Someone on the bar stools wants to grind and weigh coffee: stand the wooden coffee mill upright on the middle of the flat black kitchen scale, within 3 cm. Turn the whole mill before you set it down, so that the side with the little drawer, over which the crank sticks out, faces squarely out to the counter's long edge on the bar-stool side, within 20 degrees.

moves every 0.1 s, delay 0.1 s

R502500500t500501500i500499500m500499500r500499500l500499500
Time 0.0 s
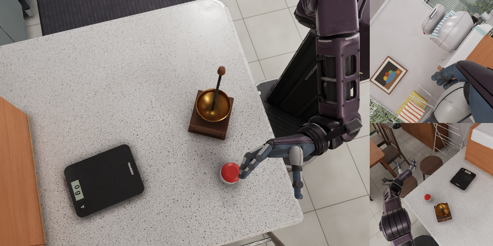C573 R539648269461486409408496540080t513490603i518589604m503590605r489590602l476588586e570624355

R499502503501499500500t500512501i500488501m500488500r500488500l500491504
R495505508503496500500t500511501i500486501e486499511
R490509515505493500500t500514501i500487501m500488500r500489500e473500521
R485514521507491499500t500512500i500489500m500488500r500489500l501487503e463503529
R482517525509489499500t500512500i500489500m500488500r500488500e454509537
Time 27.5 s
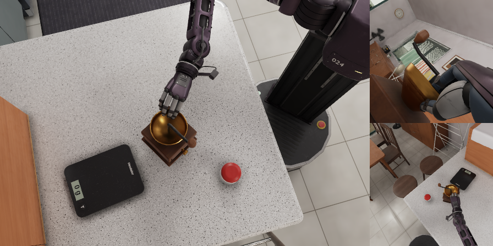C573 R492722326461565435486426434000t513533604i518543605m505544604r490553602l477549591e527694433

R498494497498502500500
R493493493499504500500
R486492489500506499500
R481491486500507499500
R476491482501509499500
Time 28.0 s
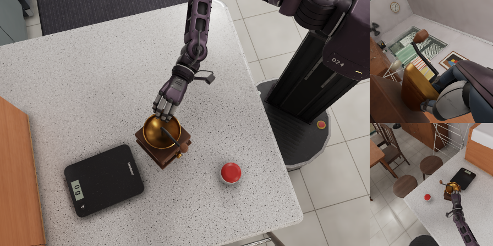C573 R487720323458566438481427435000t513533604i518543605m505544605r490553603l477549591e525693430

R472491478501511499500
R468492475501512498500
R464492473500513499500
R464493473500513500500
R466496474499513500500t507542470m499490494r500491496
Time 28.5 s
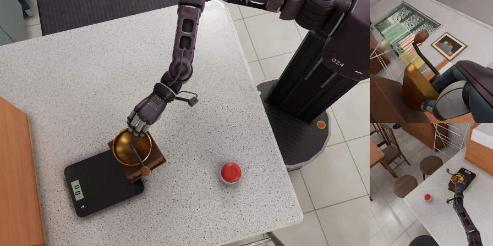C573 R468718310448570450465430438000t513533604i518543605m505544605r490553602l477549591e517689412

R470498476499512501500
R472499478498511501500
R476501482498509501500i498480489m498489493
R479504485499508501500
R484507488499506501500m498490494
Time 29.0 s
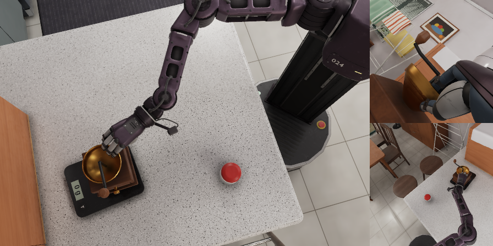C573 R452720298441570461453430446000t513533604i518543605m504544604r490552602l477549591e514688391

R489509491499505501500t507542469m501494497r501493497e501505476
R495510495m502496499
R498509498499501502500
R501507500m502494497
R502503501
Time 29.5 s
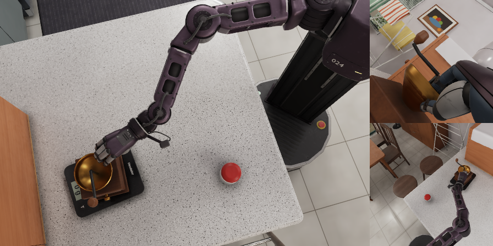C573 R446727294438570465450430449000t513533604i518543605m502545605r490553602l477549591e514692380

R502499501499501501500i498481490m501492496
hold
hold
hold
hold
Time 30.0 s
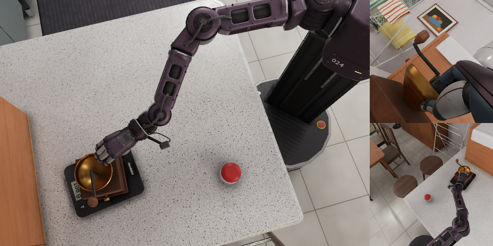C573 R446728294438570465450430449000t513533604i518544605m503545605r490552602l477549591e515693379

R503496502
R504495503
hold
hold
hold
